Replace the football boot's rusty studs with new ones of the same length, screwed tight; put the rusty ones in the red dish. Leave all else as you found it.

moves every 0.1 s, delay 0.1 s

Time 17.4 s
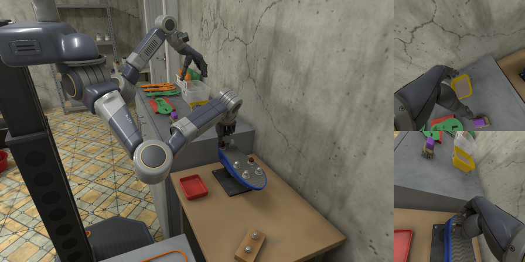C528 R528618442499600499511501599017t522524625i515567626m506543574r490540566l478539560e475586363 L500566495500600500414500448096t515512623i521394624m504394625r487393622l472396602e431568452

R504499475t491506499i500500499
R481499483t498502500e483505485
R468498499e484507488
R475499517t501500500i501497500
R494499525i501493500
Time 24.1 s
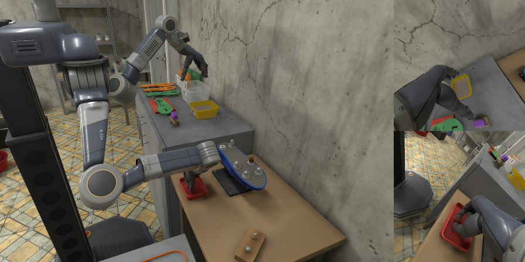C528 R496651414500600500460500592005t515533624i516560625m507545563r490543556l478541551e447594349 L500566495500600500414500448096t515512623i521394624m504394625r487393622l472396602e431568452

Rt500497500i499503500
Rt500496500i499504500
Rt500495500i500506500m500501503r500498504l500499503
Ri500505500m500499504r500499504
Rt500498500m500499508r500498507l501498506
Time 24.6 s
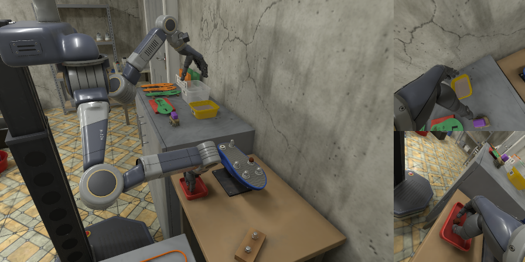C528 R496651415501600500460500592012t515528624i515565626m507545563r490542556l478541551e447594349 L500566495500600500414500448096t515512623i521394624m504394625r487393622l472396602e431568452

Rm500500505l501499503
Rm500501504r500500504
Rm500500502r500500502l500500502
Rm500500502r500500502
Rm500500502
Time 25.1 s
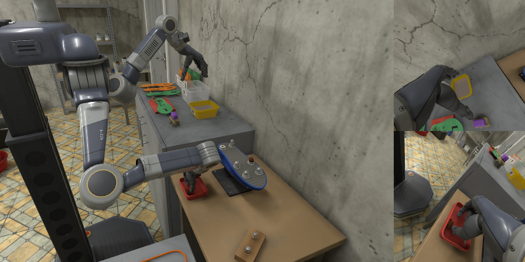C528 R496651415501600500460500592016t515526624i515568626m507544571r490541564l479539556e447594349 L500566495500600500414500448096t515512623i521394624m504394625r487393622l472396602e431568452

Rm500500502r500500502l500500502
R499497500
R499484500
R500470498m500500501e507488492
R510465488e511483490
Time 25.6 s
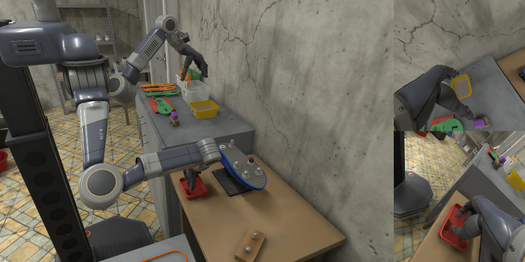C528 R497646414501600500460500592016t515526624i515568626m507544573r490541566l478539559e447593349 L500566495500600500414500448096t515512623i521394624m504394625r487393622l472396602e431568452

R521470476e514482492
R529482466e515483495
R533494461500502500500e515486497
R535499460500512500500e509490498
R535499460500522500500e501495497
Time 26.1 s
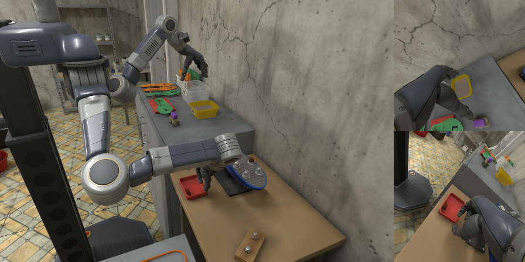C528 R511636398500600500463500593015t515526624i515568626m507544574r490541566l478539559e454584345 L500566495500600500414500448096t515512623i521394624m504394625r487393622l472396602e431568452

R535499459499530500500e497497497
R535500460499534500500e495498497
R535499460499536500500e496498497
R535499459500536500500e498498498
R535500459500536499500e500498499
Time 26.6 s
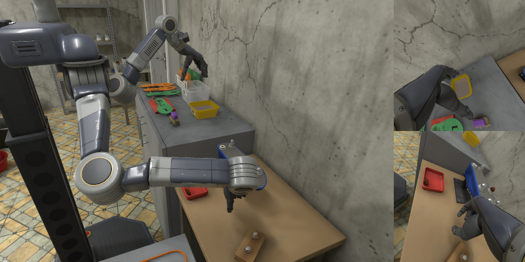C528 R531636376499600500522500597015t515526624i515568626m507544574r490541566l478539559e453582343 L500566495500600500414500448096t515512623i521394624m504394625r487393622l472396602e431568452

R534501462499533499500e504497500
R525506471499521499500
R516511482
R507509492
R502503498499500500500
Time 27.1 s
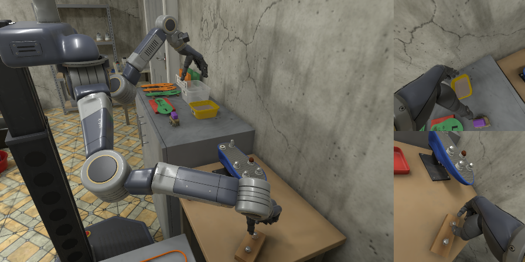C528 R545640360500600501558500582015t515526624i515568626m507544574r490541566l478539559e456582344 L500566495500600500415500448096t515512623i521394624m504394625r487393622l472396602e431568452

hold
R498498501
hold
hold
hold
R500506500
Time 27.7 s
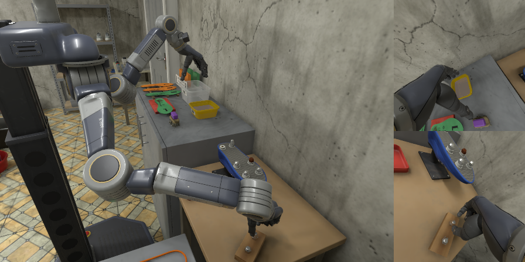C528 R545640359500600500558500582015t515526624i515568626m507544574r490541566l478539559e457581344 L500566495500600500414500448096t515512623i521394624m504394625r487393622l472396602e431568452

R501512500500500499500
R500514500
R499513500
R499510501
R499507501
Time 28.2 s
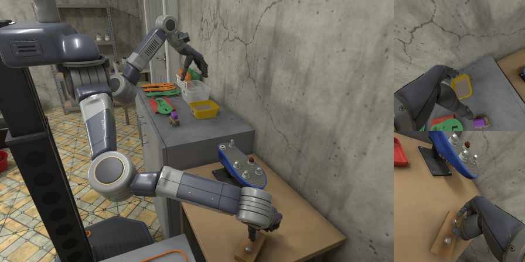C528 R546646359500600500558500582015t515526624i515568626m507544574r490541566l478539559e458584346 L500566495500600500414500448096t515512623i521394624m504394625r487393622l472396602e431568452

R498504500
hold
hold
Rt500504500i500495500
Rt500505500i500494500
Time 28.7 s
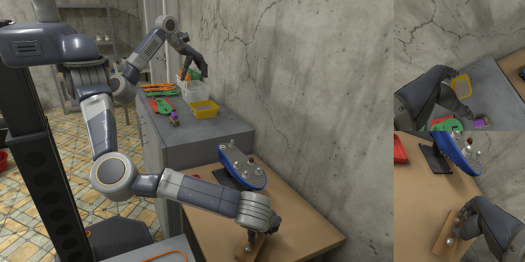C528 R546648359500600500558500582016t515526624i515569626m507544574r490541566l478539559e459585347 L500566495500600500415500448096t515512623i521394624m504394625r487393622l472396602e431568452

Ri500493500
Rt500504500i501493499
Rt500504500i501493499
Ri501493500
Rt499500500i500498500
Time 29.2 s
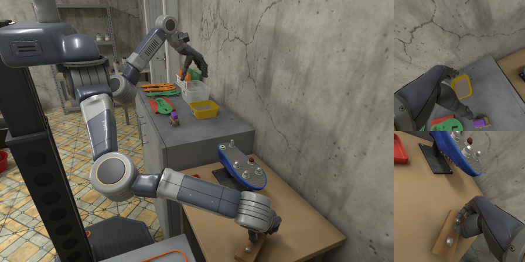C528 R546648359500600500558500582006t516532625i516561626m507544574r490541566l478539559e459585347 L500566495500600500414500448096t515512623i521394624m504394625r487393622l472396602e431568452

Rt500504498i501495498m500500499r500500499
R499500500t501509497i502491496m500500497r500500497l501500497
Rt501512497i502489496
Rt501511497m500500497r500500497
Rm500500497r499500497l501501498
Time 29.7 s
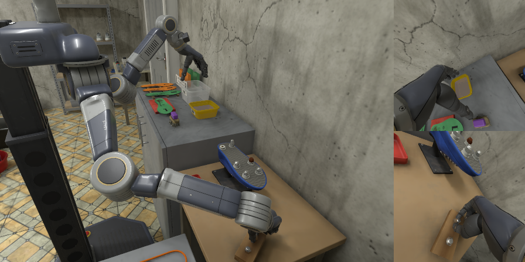C528 R546648359500600500558500582004t515533624i516559625m507544571r491541563l479539557e459585347 L500566495500600500414500448096t515512623i521394624m504394625r487393622l472396602e431568452

Rm500500497l501501498
Rm500500497r500500497l500500498
Rm500500497r500500497l500500498
R499498501
R499495501m500500497r500501497l500501498
R499490500
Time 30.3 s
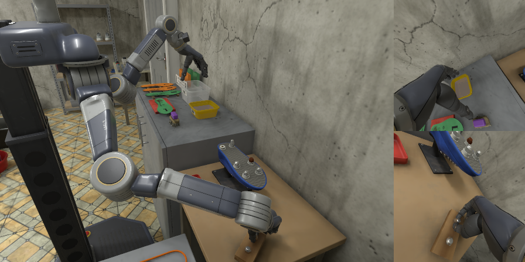C528 R546648359500600500558500582004t516533624i516559625m507544567r490540559l479540553e459585347 L500566495500600500414500448096t515512623i521394624m504394625r487393622l472396602e431568452

R498478500m500500497l500501498e499490493
R498466501e498485490
R498453500m500501498r499501499l500501499e499482489
R498444500e500478488
R498441501e502476489
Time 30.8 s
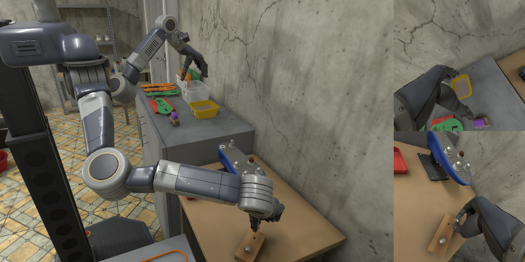C528 R546634359500600500558500582004t516533624i516559625m507544563r490542557l478541551e457579343 L500566495500600500415500448096t515512623i521394624m504394625r487393622l472396602e431568452

R498442503e503475491
R496448515e502479493
R492458530e500486495
R488476544e498495497
R486491553e499502500
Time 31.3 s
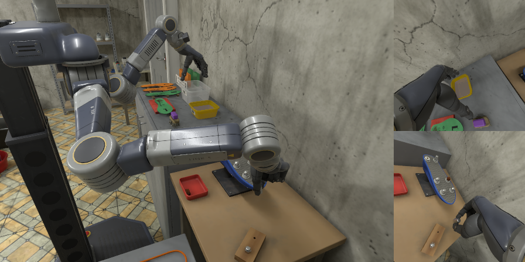C528 R544606366500600500558500582004t516533624i516559625m507545562r490542556l478542551e456568338 L500566495500600500414500448096t515512623i521394624m504394625r487393622l472396602e431568452

R486499557e502506503
R486499558e505505504
R486499558e509503505
R486499556501498500500e514501507
R487500550501487500500e520501511
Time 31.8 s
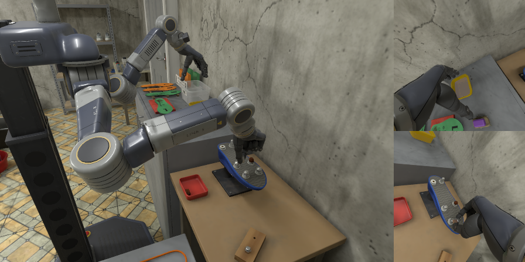C528 R538603396500600500558500582004t516533624i516559625m507545562r490542556l478542551e458569339 L500566495500600500415500448096t515512623i521394624m504394625r487393622l472396602e431568452

R489499541500475500500e526501516
R491499535500466500500e531501521
R492499532500461500500e534497524
R492499530500459500500e536494528
R492499530501459500500e536493532
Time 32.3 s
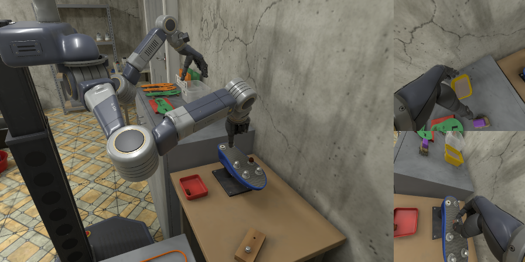C528 R532604419500600500512500599004t516533624i516559625m507545562r490542556l478542551e472568348 L500566495500600500414500448096t515512623i521394624m504394625r487393622l472396602e431568452

R492499530501459500500e535492536
R492501530500459500500e534491541
R493507528500459500500e530492544
R494513524500460499500e526494545
R495519514500462499500e520496541
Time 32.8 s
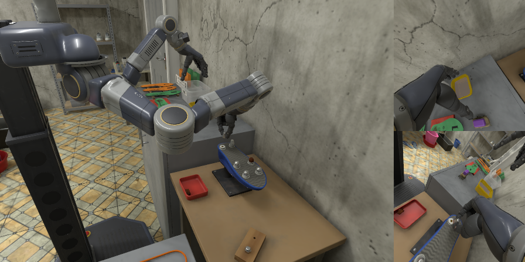C528 R529605435500600500439500579004t516533624i516559625m507545562r490542556l478542551e491564368 L500566495500600500415500448096t515512623i521394624m504394625r487393622l472396602e431568452

R497522504500466500500t502510497r500501499
R499514500500479500500
hold
R498499500500499499500
hold
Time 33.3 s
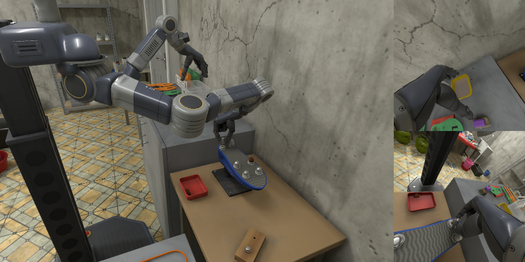C528 R528613439500600500409499541005t516533624i516559625m507545562r490543556l478542551e497563382 L500566495500600500414500448096t515512623i521394624m504394625r487393622l472396602e431568452

hold
hold
R499502501
R499505501
R499506500
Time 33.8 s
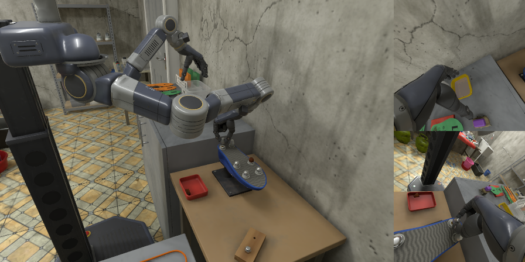C528 R528614439500600500409500542005t516533624i516559625m507545562r490543556l478542551e497563382 L500566495500600500415500448096t515512623i521394624m504394625r487393622l472396602e431568452

R499506500
R499506501
R499505501500504500500
R499503501500523500500e492508482
R499501501500544499500
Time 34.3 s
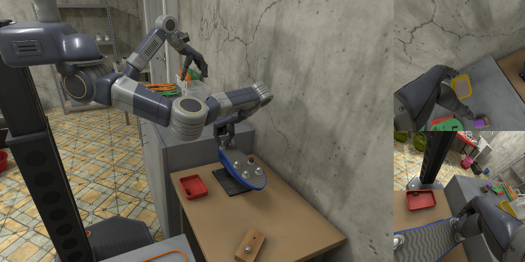C528 R528617439500600500412500548004t517533624i516560625m507545562r490543556l478542551e496565383 L500566495500600500414500448096t515512623i521394624m504394625r487393622l472396602e431568452

R499501500500554499500e473519455
R499501500500556500500
R499501500500556500500e467516461
R499501500501552500500
R499500501501533500500
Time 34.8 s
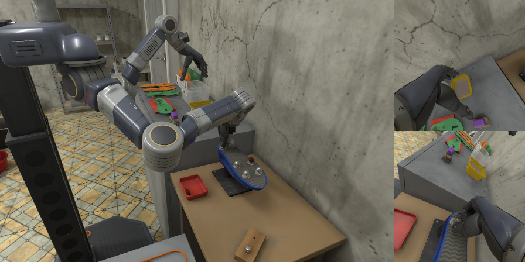C528 R529617439500600499492501600004t516533624i516560625m507545562r490543556l478542551e482574361 L500566495500600500415500448096t515512623i521394624m504394625r487393622l472396602e431568452

R499500501501512500500
R499501501
hold
R499499500
hold
hold
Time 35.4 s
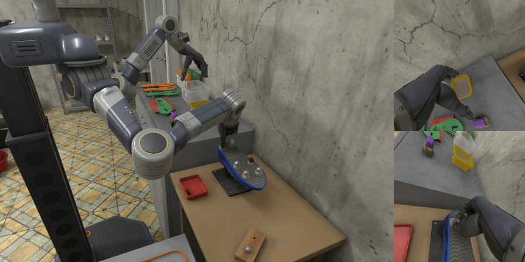C528 R529617439500600500511500599005t516533624i516559625m507545562r490543556l478542551e477576356 L500566495500600500414500448096t515512623i521394624m504394625r487393622l472396602e431568452

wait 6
Rt500505499i500495499
R499501501t500499500i500501500
Rt500498500i500502500
Rt500497500i500503500
Rt500497500i500504500
Rt500495500i500505500m500499503r500499502l500499502
Rt499497500i499504500m500499504r500499504l501498503
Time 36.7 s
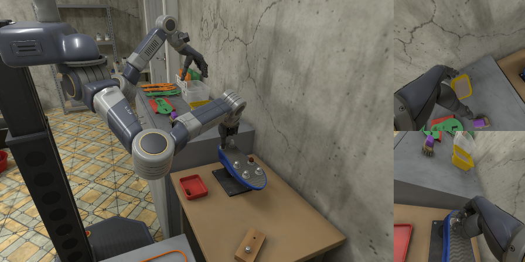C528 R529618439500600500511500599010t516530624i516563626m507545562r490543556l478542551e477576357 L500566495500600500414500448096t515512623i521394624m504394625r487393622l472396602e431568452

Ri499503500m499499506r501497505l501498506
Rm499500506r500499506l500499503
hold
R493500501m500501504r500500504l500500502
R483500501m500500502r500500502
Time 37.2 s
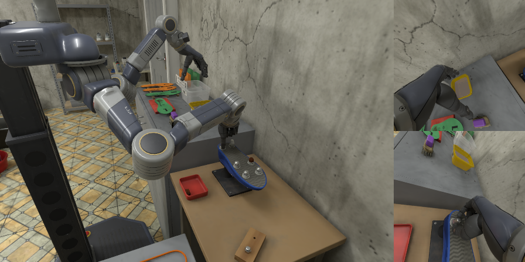C528 R529618439500600500511500599015t515527624i515568626m506544570r490541563l478540556e477576356 L500566495500600500414500448096t515512623i521394624m504394625r487393622l472396602e431568452

R483499496m500500502r500500502
R490499488m500500502l500500502
R506500488m500500502
R524500492l501500501
R526499506
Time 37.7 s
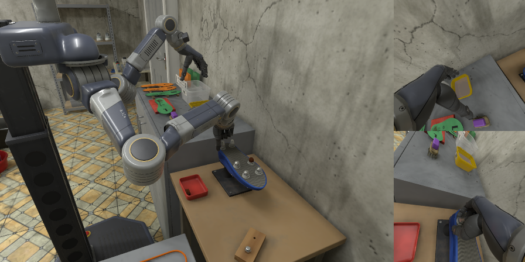C528 R525618435500600500511500599015t515526624i515568626m506544573r490541566l478540559e473577353 L500566495500600500414500448096t515512623i521394624m504394625r487393622l472396602e431568452

R519500519l501499501e520492517
R495500523i500497499
R473498514
R470498497
R479498481
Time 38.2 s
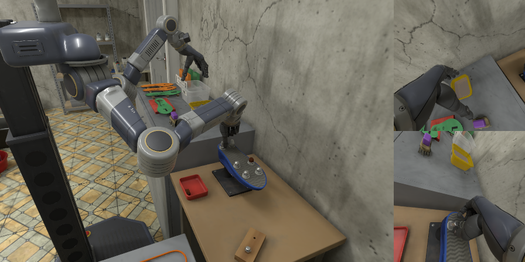C528 R529618442500600499511500599019t509522624i515567625m506544574r490541566l479539560e478576358 L501567495499600500414499448096t515512623i521394624m504394625r487393622l472396602e431568452

R502499477t503504500e491499490
R524500487t501501500e508493503
R527500504
R520500518i499496500
R496500523
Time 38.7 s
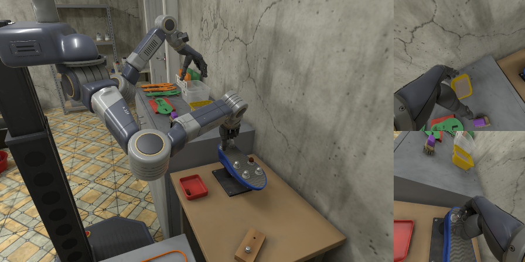C528 R531618436500600500511500599015t515527624i515569625m506544574r490541566l479539560e477575356 L500566495500600500415500448096t515512623i521394624m504394625r487393622l472396602e431568452

R473498514
R469498497
R479498481e482502483
R502499477
R524500487
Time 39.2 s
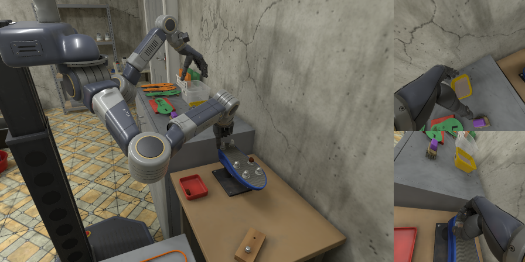C528 R524618438501600500511500599015t515526624i515567626m506544574r490541566l479539560e474577354 L500566495500600500414500448096t515512623i521394624m504394625r487393622l472396602e431568452

R527500505
R520500518
R496500523
R473499514e496501496
R469498497
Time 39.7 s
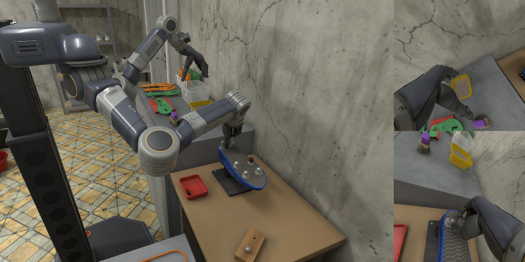C528 R532618441500600500511500599015t515526624i515567626m506544574r490541566l479539560e480576359 L501567495499600500415499448096t515512623i521394624m504394625r487393622l472396602e431568452

R478498481
R502498477
R524500487
R528501505
R520501518i499496499e520492517
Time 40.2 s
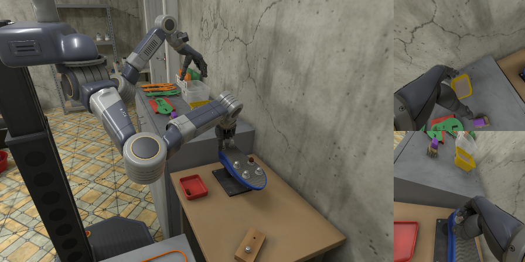C528 R527618436500600501510499599017t515526624i516571626m506544574r490541566l479539560e475577355 L499566495500600500414500448096t515512623i521394624m504394625r487393622l472396602e431568452

R495499523
R473498514
R470498496
R478498481
R502499478
